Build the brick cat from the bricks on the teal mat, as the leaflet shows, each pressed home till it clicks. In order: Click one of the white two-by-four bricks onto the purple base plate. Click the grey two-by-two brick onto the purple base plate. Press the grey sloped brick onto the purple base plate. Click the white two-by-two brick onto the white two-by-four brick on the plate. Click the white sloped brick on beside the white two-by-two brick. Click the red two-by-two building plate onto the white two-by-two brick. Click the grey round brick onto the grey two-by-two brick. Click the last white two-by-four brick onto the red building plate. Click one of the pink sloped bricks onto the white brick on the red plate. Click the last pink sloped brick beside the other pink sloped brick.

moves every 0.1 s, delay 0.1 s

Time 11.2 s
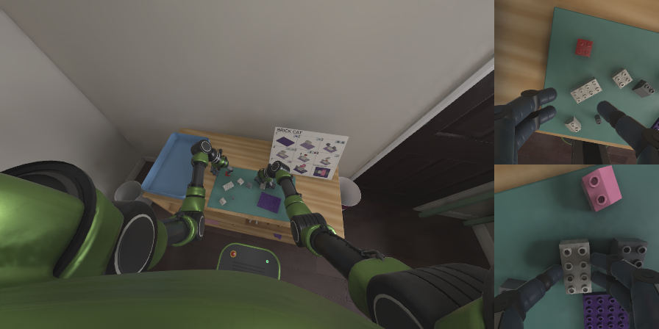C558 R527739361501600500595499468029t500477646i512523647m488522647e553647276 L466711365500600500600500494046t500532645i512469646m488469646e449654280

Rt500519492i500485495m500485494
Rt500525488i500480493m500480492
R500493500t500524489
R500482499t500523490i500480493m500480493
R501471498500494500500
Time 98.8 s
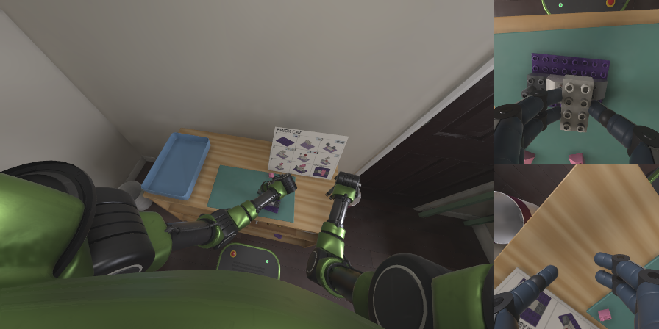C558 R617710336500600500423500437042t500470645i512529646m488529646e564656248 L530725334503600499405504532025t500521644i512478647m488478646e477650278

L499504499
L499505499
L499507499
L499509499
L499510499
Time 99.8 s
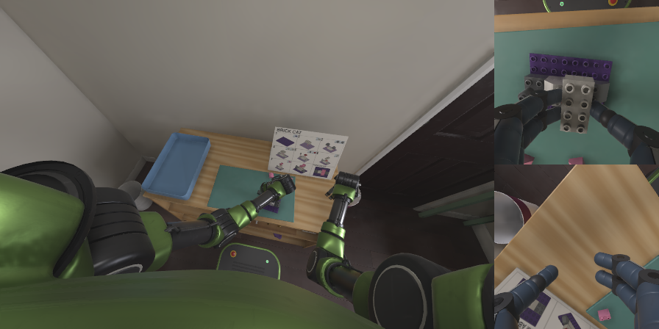C558 R618710337500600500423500437042t500470645i512529646m488529646e565656249 L530727335507600498405507532025t500520644i512478646m488478646e477650279

hold
hold
L500504499501500502500t500483493i500516495m500515495
L500500499502500505500t500494498i500506499m500505499
L500499499t500501500i500499500m500499500
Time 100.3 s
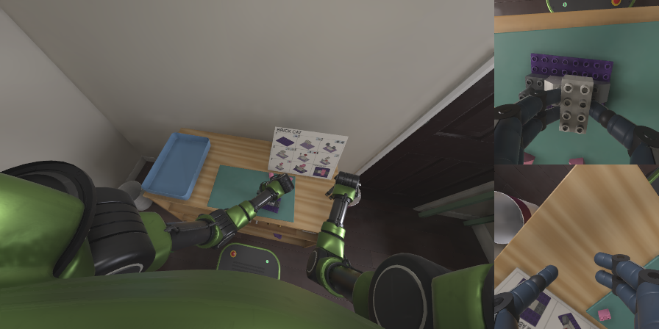C558 R618710337500600500423500437042t500470645i512529646m488529646e564656249 L530727335508600498406508532025t500520643i512478646m488478646e477650279

L500498499t500502500i500498500m500498500
L499497499t500502500i500497500m500497500
R497497499 L499494499t500503500i500496500m500496500
R489491504500497500500 L499486498t500503500
R477486510500492500500 L498476499
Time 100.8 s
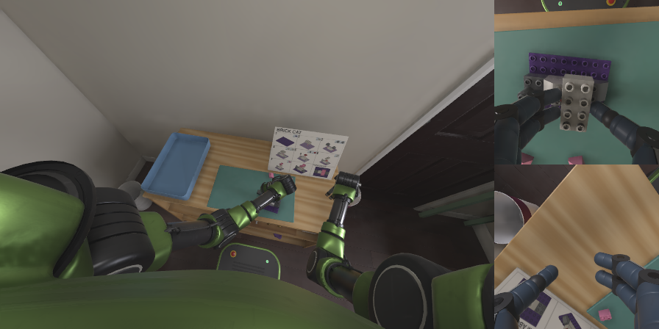C558 R617710336500600500423500436042t500470645i512529646m488529646e564656248 L530726334503600499405503532034t500524644i512474646m488474646e477650277

R459487521500486500500 L494461500501499499500t500503501i500498500
R442492530501480500500 L486451502502499498500t500503501m500499500
R430497536500476500500 L466456506504497497500t500503501
R425499539500475500500 L445468510504495497500t500503501
R424500539500474500500 L429481513503493499500
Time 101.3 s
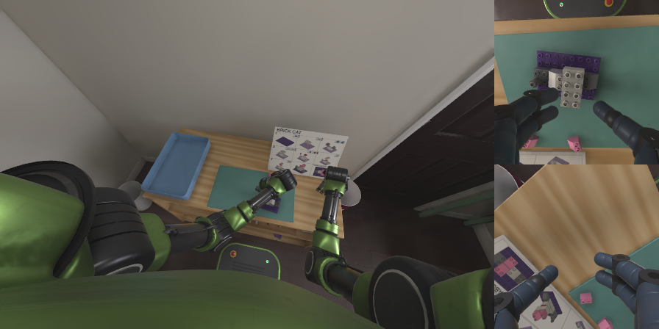C558 R601707345500600500436500423042t500470645i512529646m488529646e562656249 L526712335505600502405505531040t500528645i512471646m488472646e472652275

R423501540501474501500 L421489515500492502500
R423502540501474501500 L419493516497492504500
R423503540501474501500 L420496516496493505500
R424505539500474501500 L420497516496493504500
R424508539501474501500 L419498515498493503500
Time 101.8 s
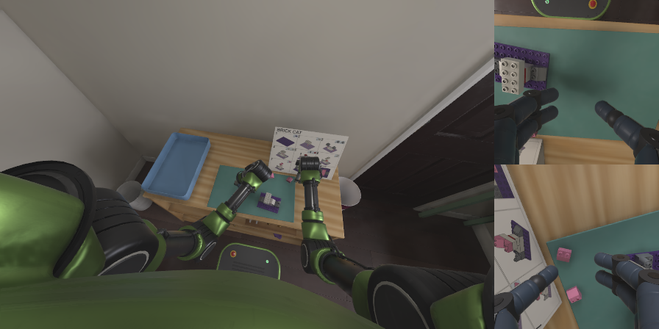C558 R571708361501600500468500405042t500470645i512529646m488529646e560654258 L497707341504600502402504521042t500530645i512471646m488472646e459656268

R424516538501477503500 L419499516499492502500
R428526535501482504500 L418499515500492502500
R446542525501487504500 L419499516501492502500
R468555515501492503500 L422501515501493502500
R488557506501494500500 L434507512501494502500
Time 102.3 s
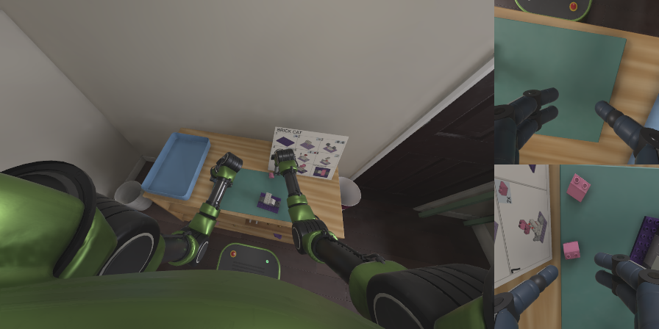C558 R543716376498600500497499400042t500470645i512529646m488529646e554649273 L465707347502600499401502511042t500530645i512471646m488472646e453656264

R499550501501495498500 L449513509501495502500
R503533499 L469512505
hold
L494502501
hold
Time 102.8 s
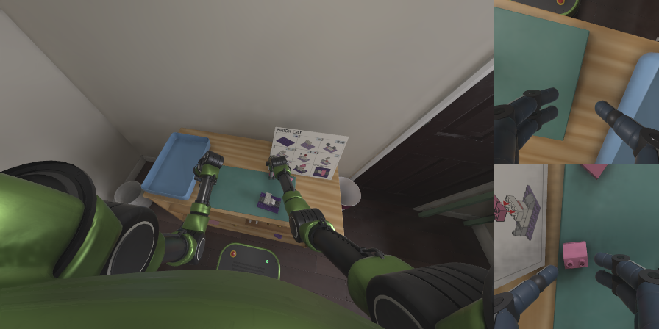C558 R540733377499600500504500400042t500470645i512529646m488529646e552645280 L446710351501600500400501505042t500530645i512471646m488472646e451656264

hold
hold
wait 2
R501500499 L502499499
hold
hold
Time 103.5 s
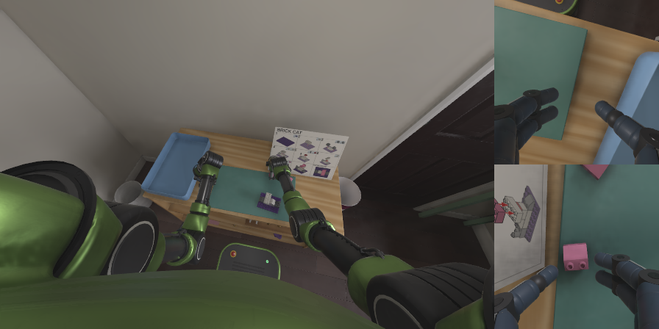C558 R540734377499600500504500400042t500470645i512529646m488529646e552645280 L446710351500600500400500505042t500530645i512471646m488472646e451656264

R501499499
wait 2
R501505499
R501511499500499499500
R502515499
R501514499
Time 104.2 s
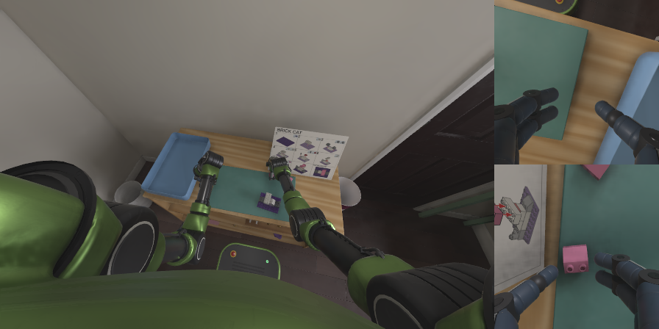C558 R540735377500600500504500400042t500470645i512529646m488529646e552645281 L446710351500600501400500505042t500530645i512471646m488472646e451656264

R501510499500500500500
R500506500
R500504499
hold
hold
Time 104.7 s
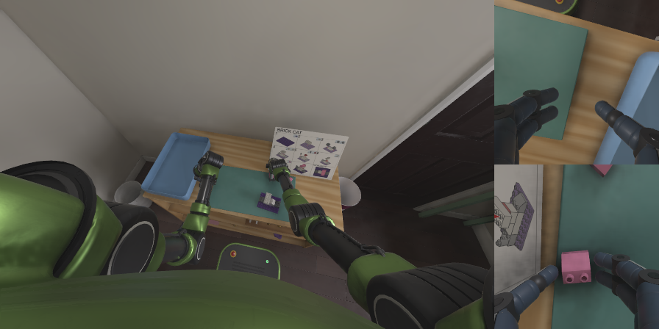C558 R541740377500600500504500400042t500470645i512529646m488529646e552643284 L446710351500600500400500505042t500530645i512471646m488472646e451656264

Rt500504500i500496500m500496500
Ri500495500
Rt500505500m500495500
Rt500504500i500495500m500496500
Rt500504500i500495500m500496500
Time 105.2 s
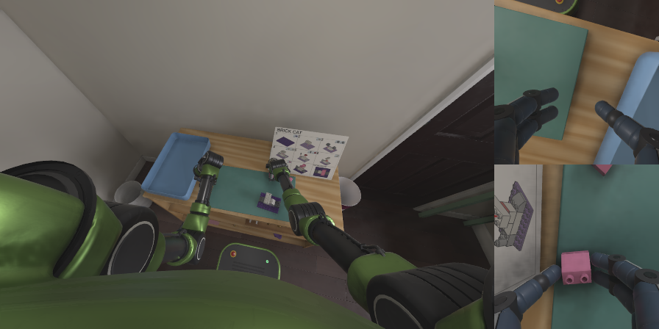C558 R540740377500600500504500400033t500474645i512524646m488525646e551643284 L446710351500600500400500505042t500530645i512471646m488472646e451656264

Rt500504500m500496500
Rt500499500i500501500m500496500
Rt500504499i500497499m500497499
Rt500512496i500490497m500492497
Rt500521492i500484495m500487495
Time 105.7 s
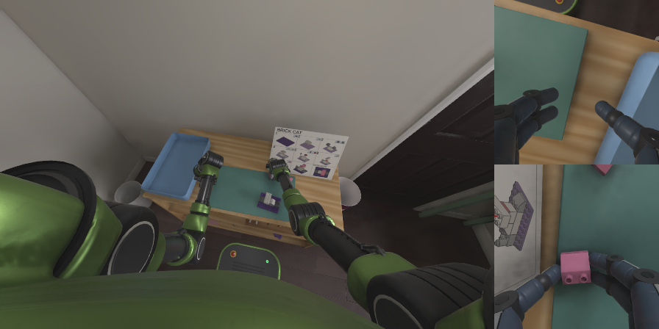C558 R540740377500600500504500400028t500477645i512522646m488522646e552643284 L446710351500600500400500505042t500530645i512471646m488472646e451656264

R500498499t500521492i500484495m500485495
R500496499t500520492i500483494m500484495
R500494498
R501494498
hold
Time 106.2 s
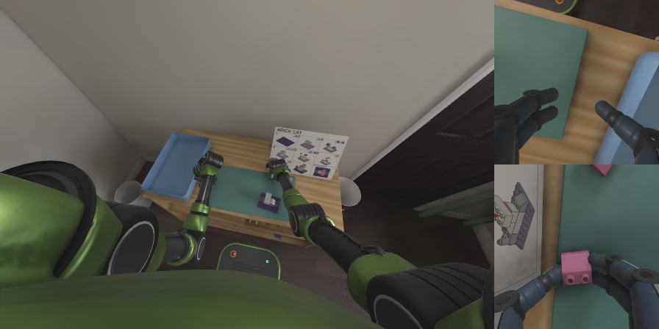C558 R540739377500600500504500400026t500478644i512521646m488521646e552643283 L446710351500600500400500505042t500530645i512471646m488472646e451656264

hold
R500499499
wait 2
R500497499 L500497499
R500490499e500491502 L500491499e500491502
R500482499e500482502 L500483499e500483502
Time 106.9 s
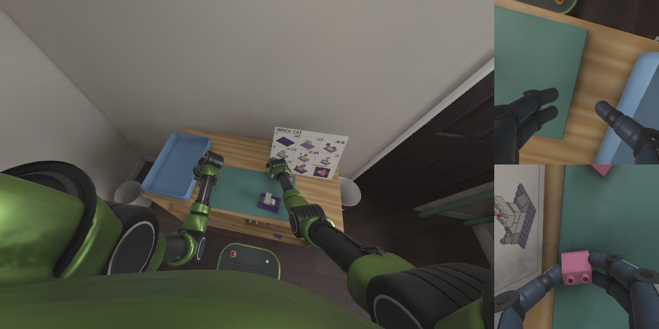C558 R540738377500600500504500400026t500478644i512521646m488521646e552644283 L446710351500600500400500505042t500530645i512471646m488472646e451656264

R500476499e500475503 L500477499e500476502
R501478499e500475503 L500478498e500477502
R501484498e500482503 L500484498e500484502
Re500491502
hold
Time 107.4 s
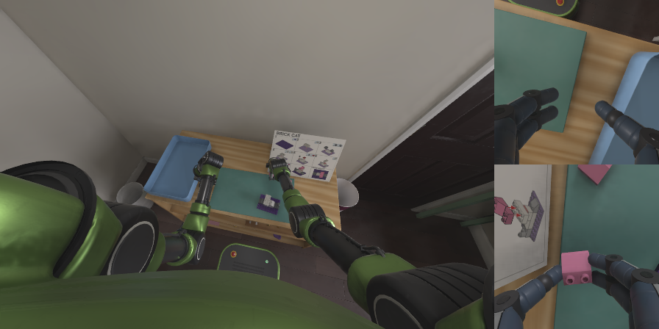C558 R541738377500600500504500400026t500478644i512521646m488521646e552643283 L446710351500600500400500505042t500530645i512471646m488472646e451656264

R500499499
hold
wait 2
R499488499500502501500
R498477497500505502500
R497467489500515501500
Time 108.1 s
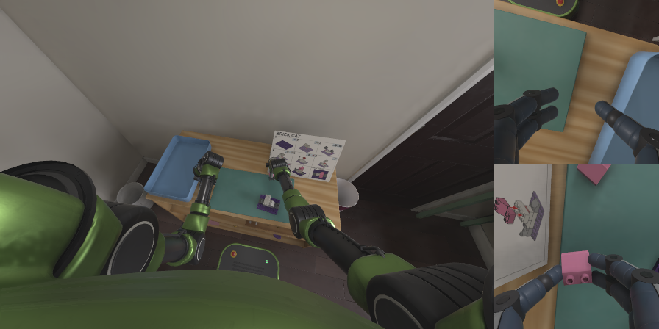C558 R540737377500600500503500400026t500478644i512521646m488521646e552644283 L446710351500600500400500505042t500530645i512471646m488472646e451656264

R497464478499527500500
R495471466499543499500
R494480459499555499500
R493489455499562499500
R492494455499565500500
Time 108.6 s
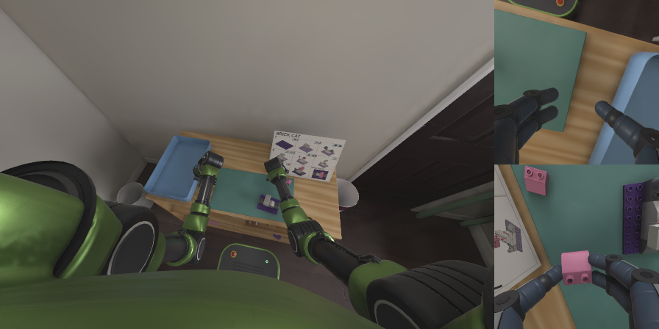C558 R538726365498600499449498414026t500478644i512521646m488521646e550650269 L446710351500600501400500505042t500530645i512471646m488472646e451656264

R492497454499566500500
R492498454499567500500
R492498454499565499500
R492498456499562500500
R493499461499554500500
